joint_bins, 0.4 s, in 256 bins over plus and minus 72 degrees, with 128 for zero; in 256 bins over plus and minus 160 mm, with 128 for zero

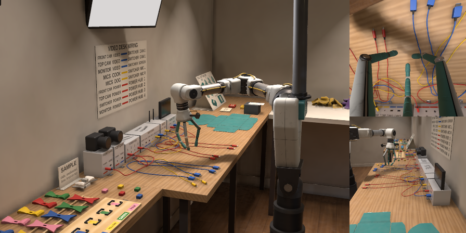R joints 97 53 -95 111 93 -98 12, 533 -279 83, -11 -13 -99, 68 71 -17, 41, tips 0 -40 200, 17 10 199, -17 10 200. Torso joints 342. Base. Camera -145 1704 717, 35 -91 -22, -93 -36 0

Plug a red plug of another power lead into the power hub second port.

121 161 130 144 121 140 175 59 128 128 128 128 128 128 128 128 128 128 128 128 128
